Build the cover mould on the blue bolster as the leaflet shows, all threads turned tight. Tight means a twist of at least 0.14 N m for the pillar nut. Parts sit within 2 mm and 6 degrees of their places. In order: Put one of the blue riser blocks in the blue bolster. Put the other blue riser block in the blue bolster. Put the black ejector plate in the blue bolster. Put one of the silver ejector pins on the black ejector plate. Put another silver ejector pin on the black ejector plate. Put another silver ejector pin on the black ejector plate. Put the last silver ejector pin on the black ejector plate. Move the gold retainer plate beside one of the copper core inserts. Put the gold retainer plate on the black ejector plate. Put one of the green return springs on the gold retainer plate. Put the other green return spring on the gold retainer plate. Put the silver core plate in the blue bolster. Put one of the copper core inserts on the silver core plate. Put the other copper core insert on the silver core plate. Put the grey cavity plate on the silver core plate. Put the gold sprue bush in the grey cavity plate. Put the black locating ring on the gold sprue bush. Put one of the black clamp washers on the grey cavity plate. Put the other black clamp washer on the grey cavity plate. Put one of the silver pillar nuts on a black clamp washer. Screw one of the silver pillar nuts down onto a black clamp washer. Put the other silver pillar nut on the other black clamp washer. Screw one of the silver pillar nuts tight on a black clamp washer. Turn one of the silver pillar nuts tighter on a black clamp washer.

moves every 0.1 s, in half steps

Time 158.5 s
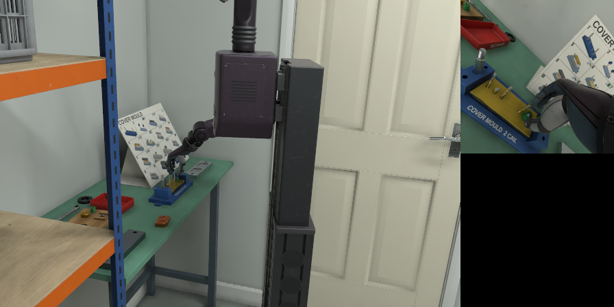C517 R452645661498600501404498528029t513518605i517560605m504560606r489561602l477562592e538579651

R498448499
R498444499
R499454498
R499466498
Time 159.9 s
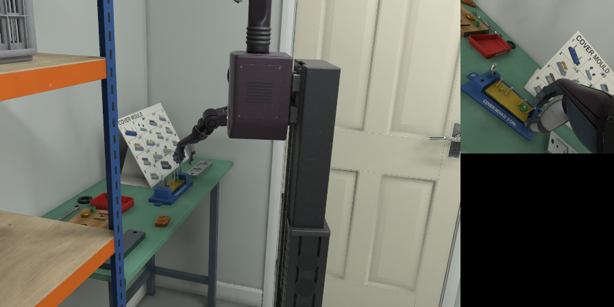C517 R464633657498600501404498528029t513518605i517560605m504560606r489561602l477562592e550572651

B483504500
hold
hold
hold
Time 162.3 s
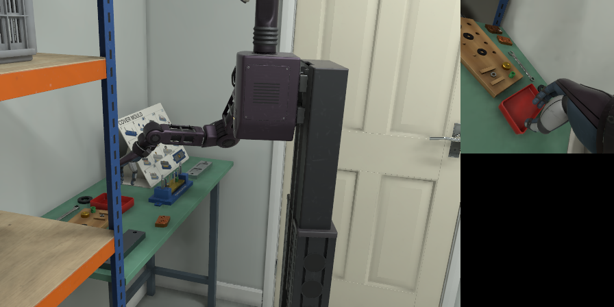C517 R413640610500600501400500501029t513518605i517560605m504560606r489561602l477562592e501599634

R424522430498490501500
R425520432498490501500
R430518437501490502500
R438518441501490502500
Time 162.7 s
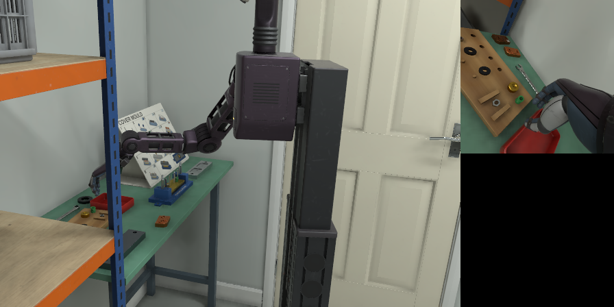C517 R396645595500600500400500493029t513518605i517560605m504560606r489561602l477562592e485600621

R452514453
R469508469500496500500
R485504485
hold
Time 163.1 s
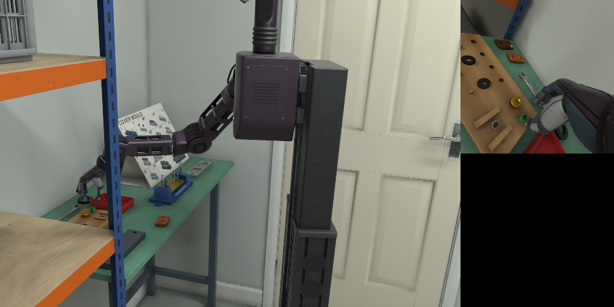C517 R390647590501600500400501490029t513518605i517560605m504560606r489561602l477562592e477598613

R502498499
hold
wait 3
R504500499
hold
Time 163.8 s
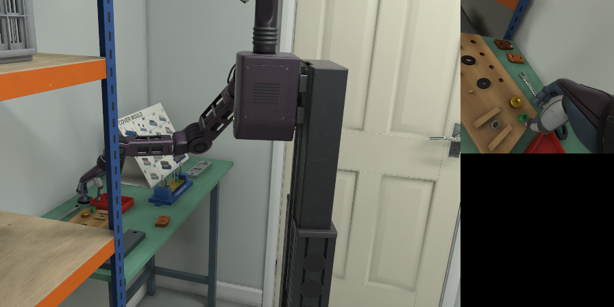C517 R390647590501600500400501491029t513518605i517560605m504560606r489561602l477562592e477598613

hold
hold
R503516497
R505534496501502502500
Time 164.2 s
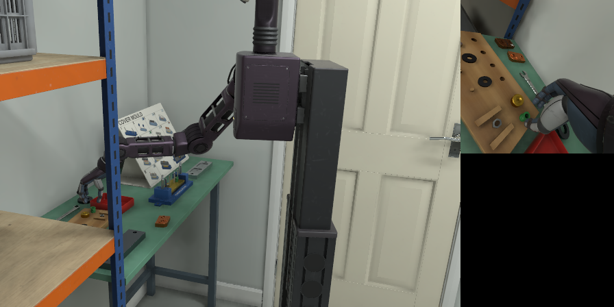C517 R391649590500600500400500491029t513518605i517560605m504560606r489561602l477562592e477599613

R503538497
R501532498
R501518498
hold
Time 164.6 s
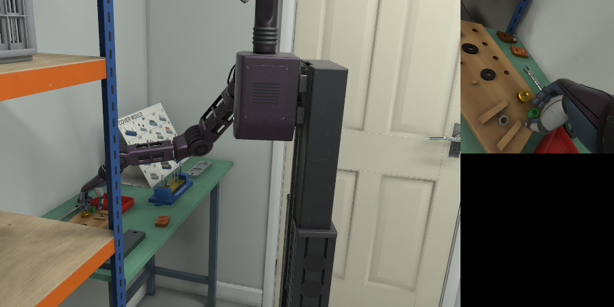C517 R391655590500600500400500491029t513518605i517560605m504560606r489561602l477562592e478600611

hold
Rt500507500i500494500m500494500r500496500l500496500
R502498499
Rt500507500i500494500m500494500r500496500
Rt500506500i500494500m500494500r500496500l500495500
